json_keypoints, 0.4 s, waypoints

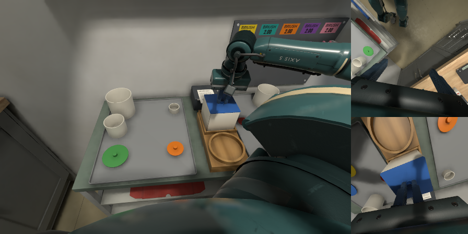R 323 -473 1015, 13 -13 -98, 70 72 0, 14. L 331 279 1273, 0 0 -100, 0 100 0, 110. Base. Head -40 45. Camera 91 -52 1376, 54 -46 -71, -65 -76 0
{"right": {"points": [306.9, -456.6, 1132.8, 310.8, -484.9, 1015.0, 334.7, -460.3, 1014.9]}, "left": {"points": [331.0, 278.6, 1392.5, 331.1, 343.6, 1272.5, 331.2, 213.6, 1272.5]}, "base": [0.0, 0.0, 0.000], "head": [-0.702, 0.787]}

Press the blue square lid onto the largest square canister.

{"right": {"points": [307.0, -456.6, 1132.8, 306.3, -489.6, 1015.1, 339.2, -455.7, 1014.9]}, "left": {"points": [331.1, 278.6, 1392.6, 331.2, 343.6, 1272.6, 331.3, 213.6, 1272.7]}, "base": [-0.1, -0.1, 0.000]}
